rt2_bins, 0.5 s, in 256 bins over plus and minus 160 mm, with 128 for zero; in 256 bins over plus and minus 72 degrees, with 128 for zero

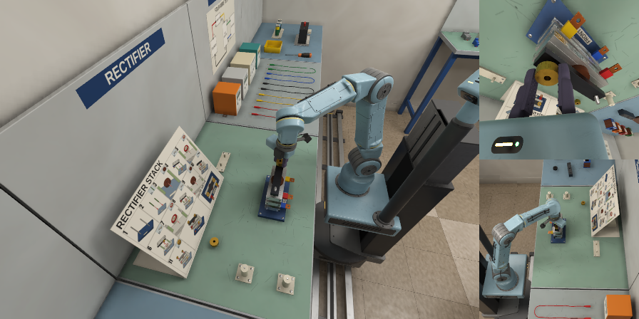R 417 251 1033, 0 0 -100, -82 58 0, 29. Base. Camera 412 861 1684, 19 -66 -73, -97 -24 -3

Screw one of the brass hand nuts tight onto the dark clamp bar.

0 137 132 128 128 127 31 255 128 128 128
